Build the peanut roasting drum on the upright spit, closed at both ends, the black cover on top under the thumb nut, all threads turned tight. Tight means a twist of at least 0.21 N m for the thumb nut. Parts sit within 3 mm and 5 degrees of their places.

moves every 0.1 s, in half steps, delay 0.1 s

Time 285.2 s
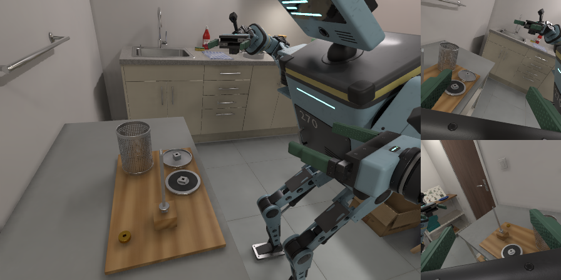C531 R514525456460506408409509540110e591536558 L550544335450516585585490551110e621599289

hold
B501498500
B504493500
B507485500
B511478500
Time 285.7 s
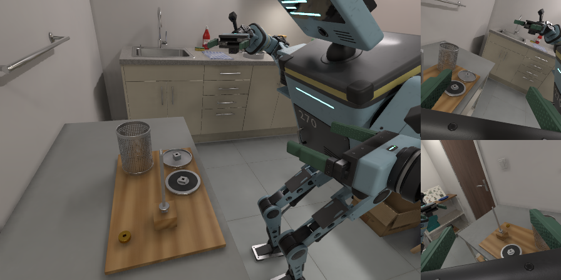C531 R513525457460506408409509540110e590536559 L549544336450515585585490551110e620599290

B513472500
B515469501
B516467501
B517467500
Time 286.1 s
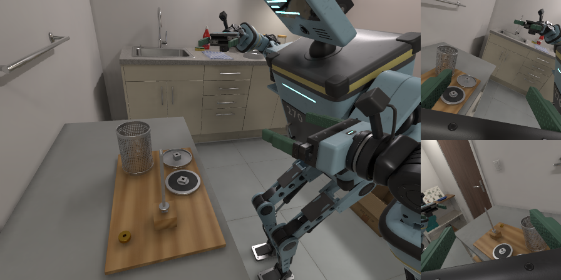C531 R504525467460506408409509540110e582536568 L539544347450516585585490552110e612599299

B516469500
B514472500
B511477501
B508483500
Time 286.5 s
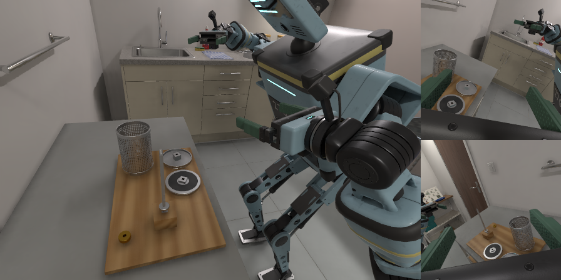C531 R493525478460506408409509540110e571536579 L529544358450516585585490552110e602599310

B505490500
hold
hold
hold
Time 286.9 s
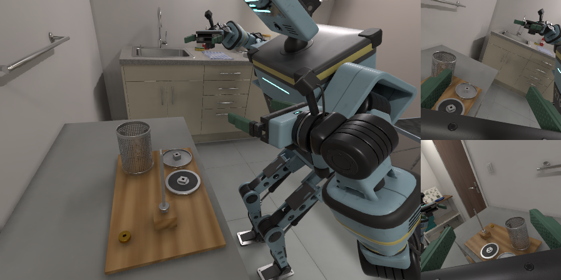C531 R490525481461506408409509540110e567536583 L526544361450516585585490552110e598599314

hold
hold
hold
hold
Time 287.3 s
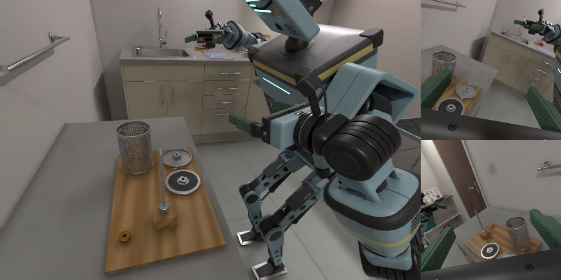C531 R491525481460506408409509540110e568536583 L526544360450516585585490552110e598599314

L493510510497500498460
L483524520489498495460
L471540534483498493460
L462554544478498489466
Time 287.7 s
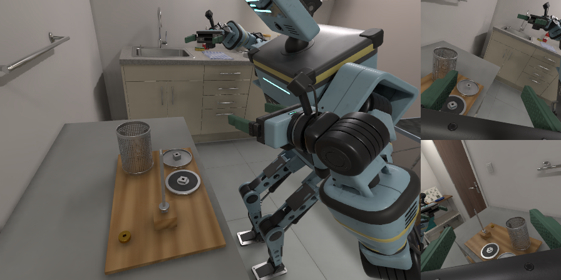C531 R491525481460506408409509540110e568536583 L524548363450521584584491553087e598598313

L451570556470496486500
L442582565465496483500e450472487
L438588571465496483500e431484500
L437588573469496485500e418496516
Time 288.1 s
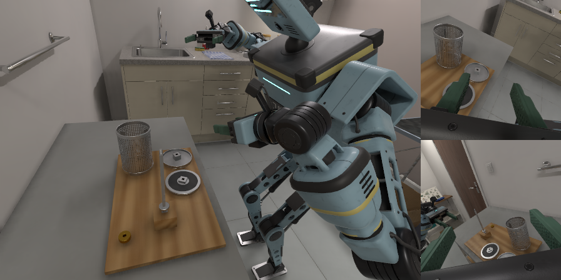C531 R491525481460506408409509540110e568536583 L513564376452544576583494556060e592593310

L438588574472496488500e415510531
L438588574476496488500e415518545
L437586576480496491500e420524554
L437584576481496492500e427526561
